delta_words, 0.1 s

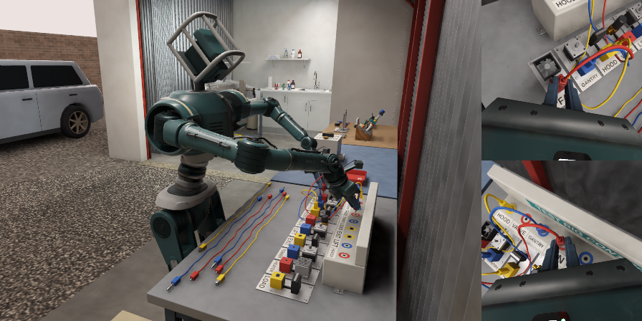R 399 479 1105, 57 79 22, 36 0 -93, 14. L 366 528 1429, 23 79 -57, -93 1 -37, 14. Base. Camera 603, 0 28 96, 100 -1 0

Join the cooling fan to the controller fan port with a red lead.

R down 8 close 14 L right 1 down 7 close 14
